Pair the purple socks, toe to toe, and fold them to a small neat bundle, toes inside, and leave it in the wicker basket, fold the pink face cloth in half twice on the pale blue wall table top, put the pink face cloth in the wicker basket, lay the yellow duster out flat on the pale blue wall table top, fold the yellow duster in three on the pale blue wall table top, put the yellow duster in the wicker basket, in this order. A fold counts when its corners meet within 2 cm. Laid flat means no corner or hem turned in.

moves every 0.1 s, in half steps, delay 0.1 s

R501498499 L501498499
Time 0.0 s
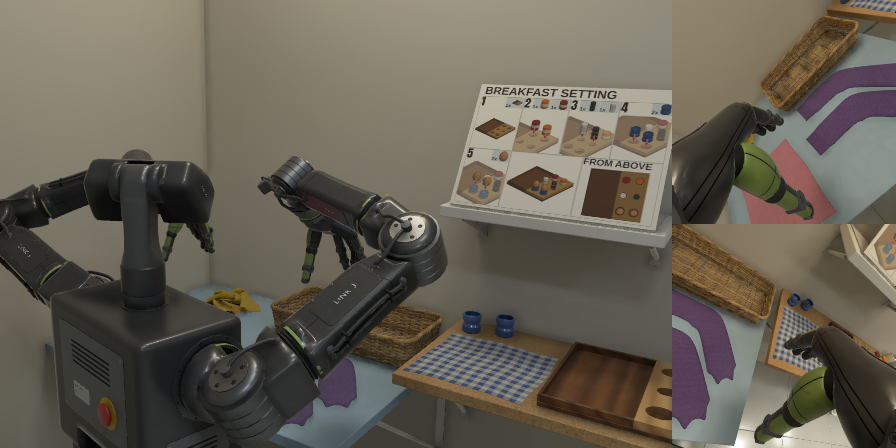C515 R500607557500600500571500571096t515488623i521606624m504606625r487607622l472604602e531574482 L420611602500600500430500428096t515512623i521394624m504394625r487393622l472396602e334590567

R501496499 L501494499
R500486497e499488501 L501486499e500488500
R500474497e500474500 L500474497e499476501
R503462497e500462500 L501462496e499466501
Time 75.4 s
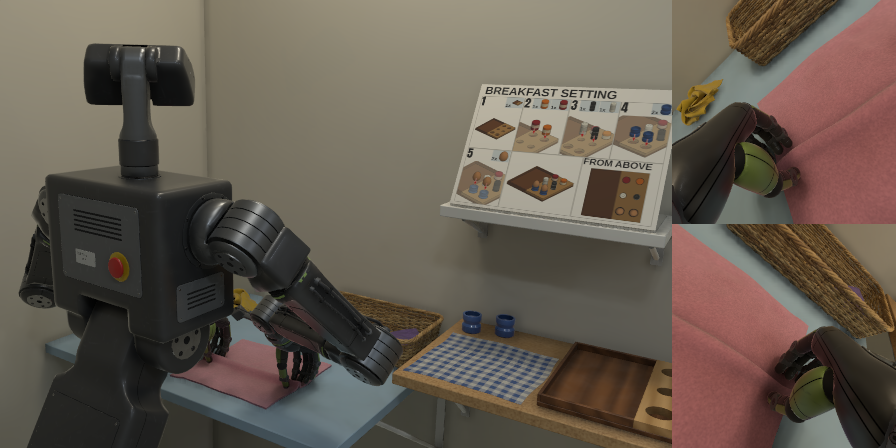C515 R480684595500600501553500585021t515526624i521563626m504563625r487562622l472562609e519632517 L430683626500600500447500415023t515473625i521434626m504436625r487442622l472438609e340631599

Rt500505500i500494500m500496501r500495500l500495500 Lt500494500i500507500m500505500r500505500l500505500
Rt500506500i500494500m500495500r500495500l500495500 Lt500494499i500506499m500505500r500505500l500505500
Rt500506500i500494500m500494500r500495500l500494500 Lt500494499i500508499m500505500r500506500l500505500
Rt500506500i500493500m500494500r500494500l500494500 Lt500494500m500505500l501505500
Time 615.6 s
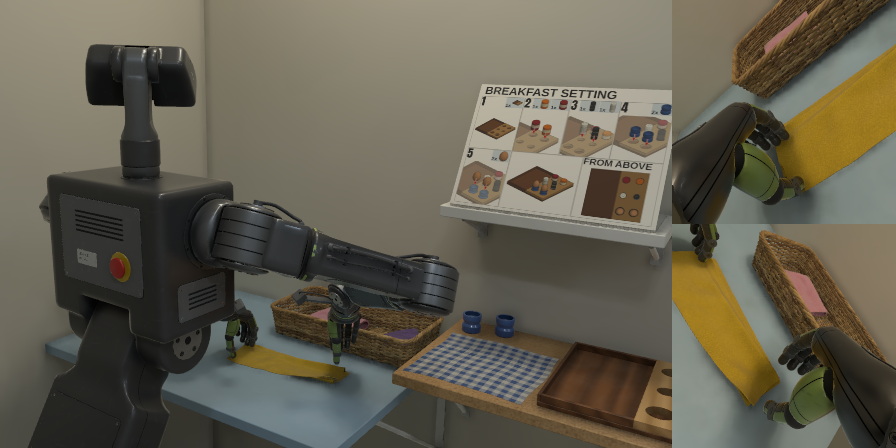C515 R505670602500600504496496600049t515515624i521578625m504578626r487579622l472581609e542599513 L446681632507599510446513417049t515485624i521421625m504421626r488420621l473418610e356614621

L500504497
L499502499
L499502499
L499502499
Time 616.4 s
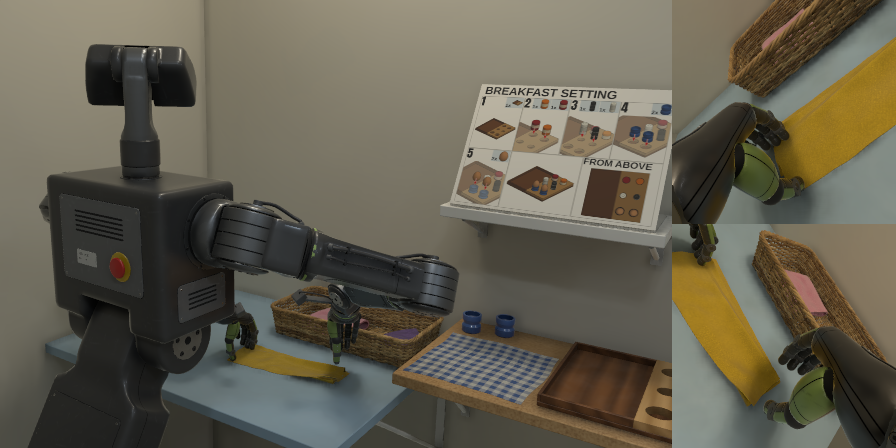C515 R505670602500600504496496600049t515515624i521578625m504578626r487579622l472581609e542599513 L447682632507599511445513417050t515486624i521421625m504421626r488420621l473418610e356615621

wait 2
L500502500
L502500504
L502498510
L505498513500498500500
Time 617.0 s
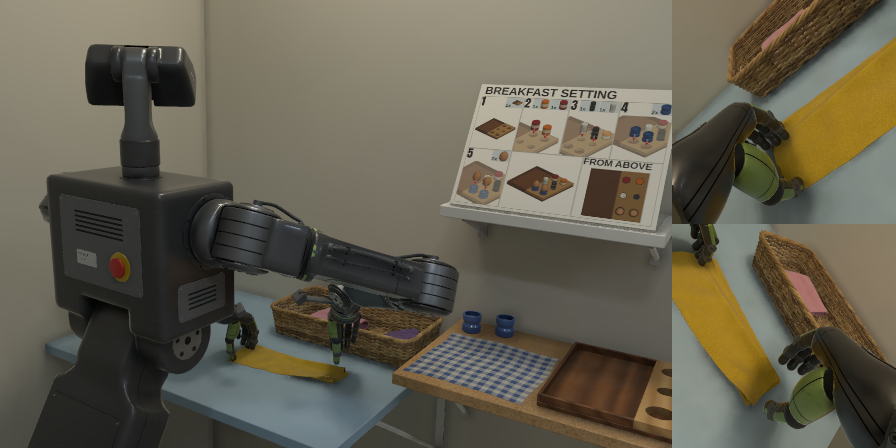C515 R505670602500600504496496600049t515515624i521578625m504578626r487579622l472581609e542599513 L447682632506599510445512417050t515486624i521421625m504421626r488420621l473418610e356615621

L506500511
L506498511
L505498513
hold
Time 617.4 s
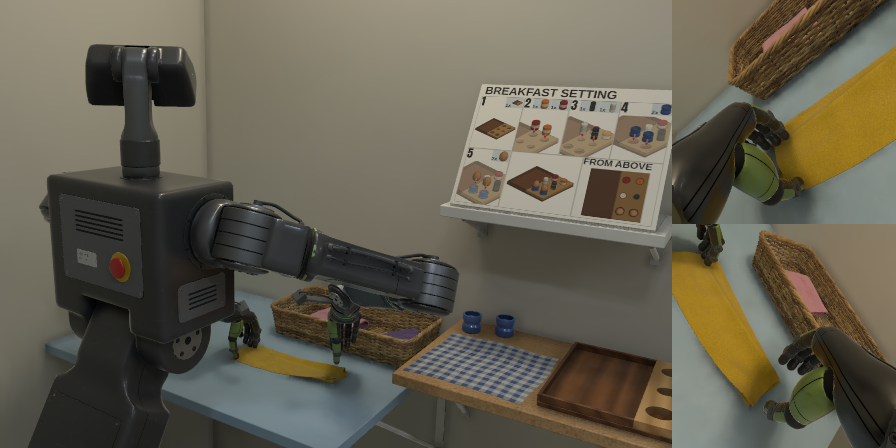C515 R505670602500600504496496600049t515515624i521578625m504578626r487579622l472581609e542599513 L448682635506599510446512417050t515486624i521421625m504421626r488420621l473418610e357615621

hold
hold
L499484501500502500500t500498500i500501500m500501500r500501500l500501500
L499472504500506500500
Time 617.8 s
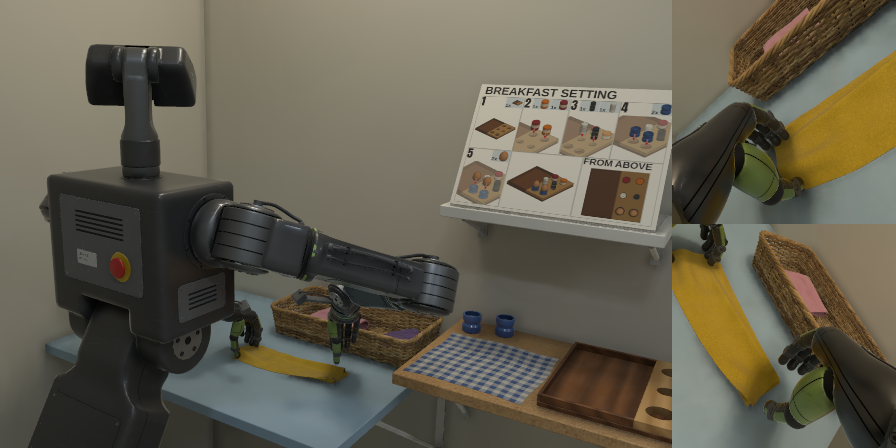C515 R505670602500600504496496600049t515515624i521578625m504578626r487579622l472581609e542599513 L449682636506599510446512417050t515486624i521421625m504421626r488420621l473418610e358615622

L495472509500518500500t500499500
L488480510497530503500
L484482512497534503500
L484484512496534502500
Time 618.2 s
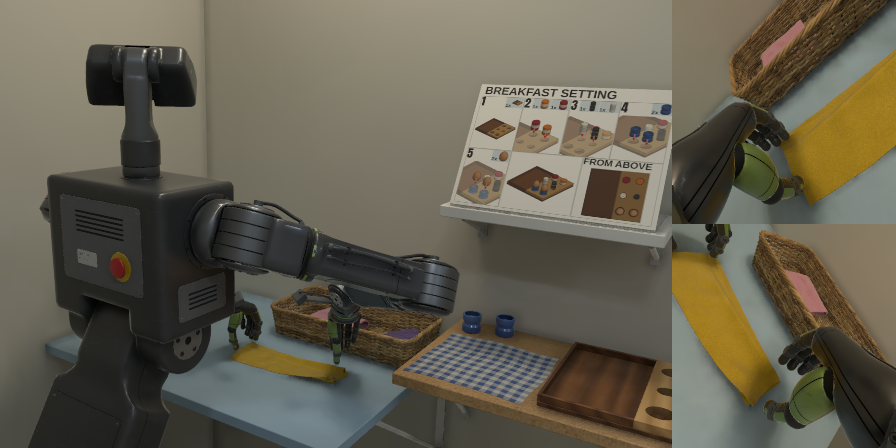C515 R505670602500600504496496600049t515515624i521578625m504578626r487579622l472581609e542599513 L447678638506599509435510425048t515484624i521422625m504422626r488421621l472419610e354610623

L484486512496536502500
L485486513497536503500e484454512
L486484512497536503500e491452513
L486484512497536503500e492454512
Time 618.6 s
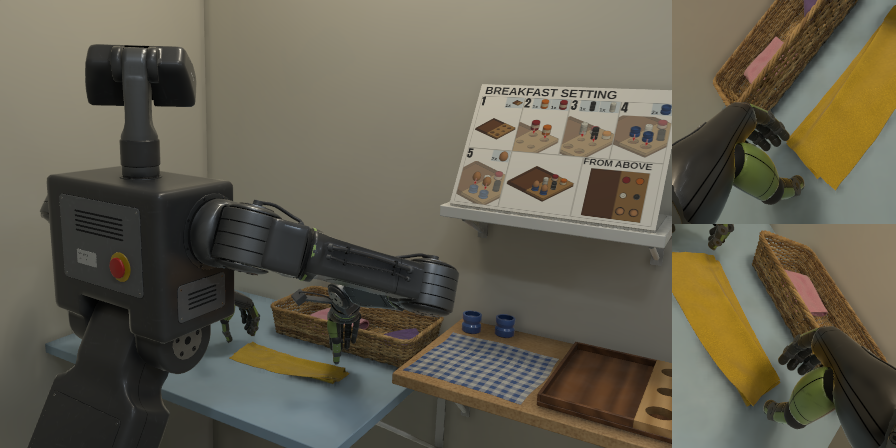C515 R505670602500600504496496600049t515515624i521578625m504578626r487579622l472581609e542599513 L444675641505600505417507445048t515484624i521422625m504422626r488421621l472419610e348601625

L486486512497530503500e498458511
L489488509499524501500e503464511
L494492503499514499500
R500498497
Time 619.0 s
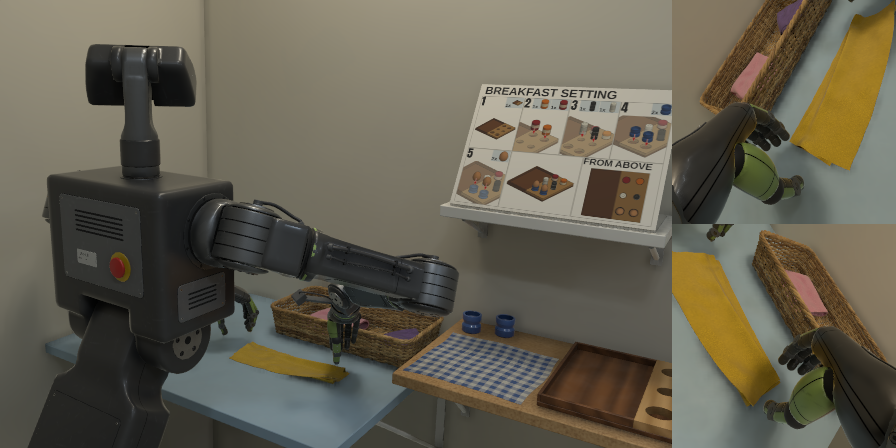C515 R505670602500600504496496600049t515515624i521578625m504578626r487579622l472581609e542599513 L441673644504600502406504467048t515484624i521422625m504422626r488421621l472419610e348591628

L500498497
hold
hold
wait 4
L502502486501488501500t500488500i500512500m500513500r500512500l500510500
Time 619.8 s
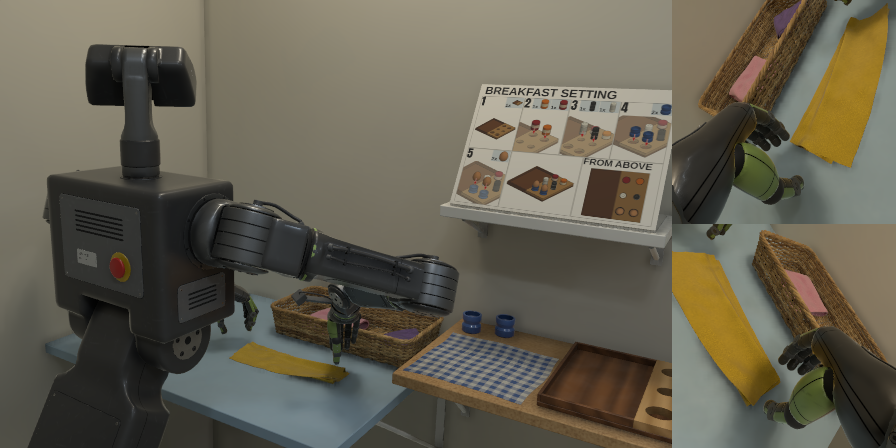C515 R505670602500600504496496600049t515515624i521578625m504578626r487579622l472581609e542599513 L441673644504600501405504468048t515484624i521422625m504422626r488421621l472419610e348591628

L505504477503476500500
L504506474504468496500t500492500i500508500m500504499r500507500l500507500
L506506473505466494500t500491498i500504499m500502499r500504500l500505500
L509506473506464497500t500498500i500502500m500502500
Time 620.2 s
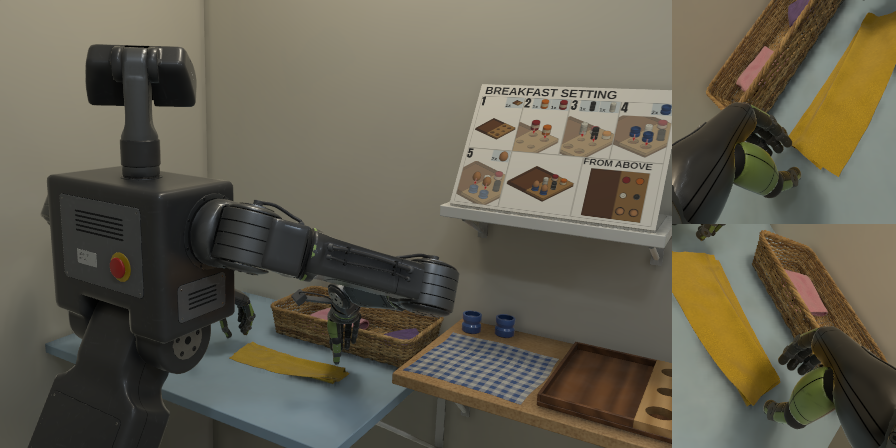C515 R505670602500600504496496600049t515515624i521578625m504578626r487579622l472581609e542599513 L442674640505600504413507450027t515474624i521433625m504432625r488432622l472429610e346597626

L507504474506464497500t500494498i500504499m500504499
L507506474505464494500t501487496i500508498m500506498
L507506474504464496500t500498500i500501500m500501500
L509510473506466497500t500495499i500502500m500501500
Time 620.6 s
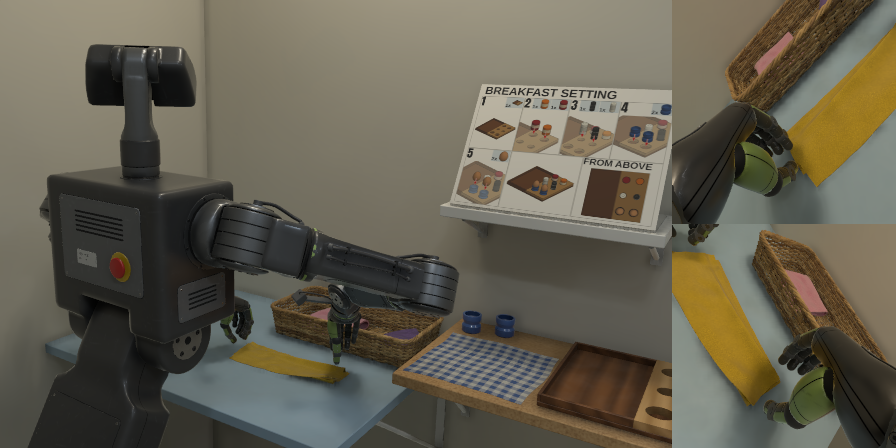C515 R505670602500600504496496600049t515515624i521578625m504578626r487579622l472581609e542599513 L444675635508599509431512429010t516463622i521439624m504437624r488434622l472432610e348606623

L507514474506470497500t499509503i500495502m500498502
L505522483503480497500m500498501
L501526493e514514497
L499516499
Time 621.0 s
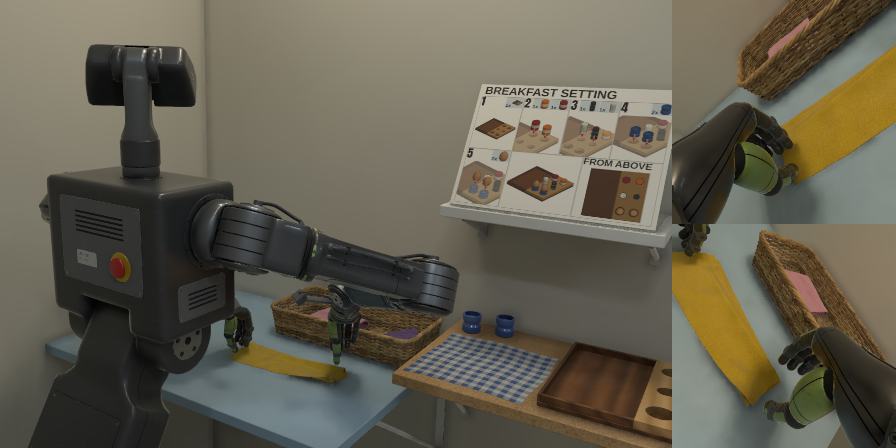C515 R505670602500600504496496600049t515515624i521578625m504578626r487579622l472581609e542599513 L445679631508599513446516417020t515470624i521435626m504435626r488434622l472432610e353615620

L499504499
hold
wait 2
L499500499
L499504499500498500500
